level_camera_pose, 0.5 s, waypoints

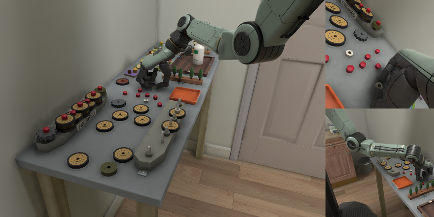R -21 456 930, 0 100 0, -100 0 -5, 11, tips 22 35 129, 23 77 130, 8 52 89, -14 49 80. Base. Camera 1198, 2 51 86, 100 -3 0
R495614483500600500400500495011t500500500i500500500m500500500r500500500 B500500500

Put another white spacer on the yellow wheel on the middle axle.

R495616483500600500400500496004t500502499i501495500
